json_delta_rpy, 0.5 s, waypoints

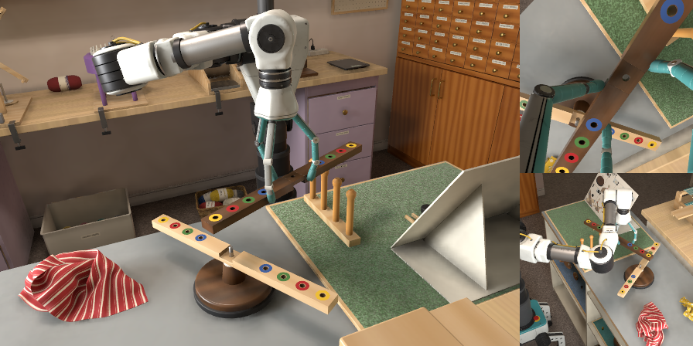R 575 -207 189, -1 1 -100, 92 40 -1, 80, tips 0 -9 200, 56 34 199, -56 33 200. Base. Camera 1261 -475 588, -85 28 -46, 34 94 -6

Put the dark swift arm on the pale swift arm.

{"arm": {"position": {"x": 60.5, "y": -153.6, "z": -39.5}, "rotation": {"roll": -0.4, "pitch": 0.2, "yaw": 8.0}, "grip": 0.37, "thumb": {"thumb_x": 0.0, "thumb_y": 11.9, "thumb_z": -4.0}, "index": {"index_x": -4.4, "index_y": -8.0, "index_z": 0.2}, "middle": {"middle_x": 4.9, "middle_y": -8.5, "middle_z": 0.5}}}
